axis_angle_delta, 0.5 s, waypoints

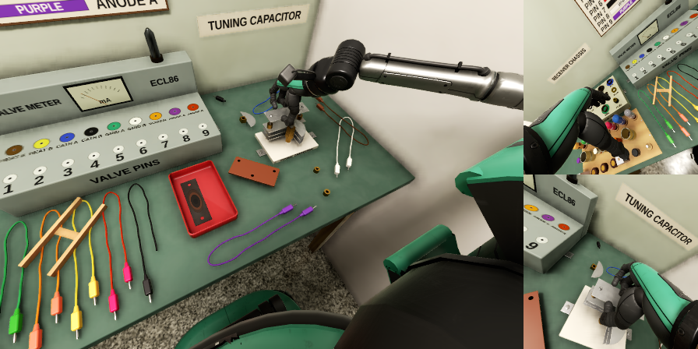R 507 -309 888, 6 15 -99, 100 -4 5, 20, tips 16 23 107, 17 70 108, 7 45 64, -10 43 57, -22 42 52. L 320 378 1071, 0 0 -100, -100 0 0, 96, tips 15 12 123, 21 -106 124, 4 -106 125, -13 -107 122, -28 -104 102. Base. Head -28 47. Camera 134 -37 1261, 49 -32 -81, -46 -89 7

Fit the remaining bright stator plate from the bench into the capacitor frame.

right position: 0.0 0.0 -1.3; rotation: -0.16 0.99 0.00 2.5; gripper: 0.4; thumb: 0.1 0.2 -0.1; index: 0.1 -0.5 -0.2; middle: 0.0 0.0 0.0; ring: 0.0 0.0 0.0; little: 0.0 0.0 0.0
left position: 0.0 0.0 0.0
base: 0.0 0.0 0.0
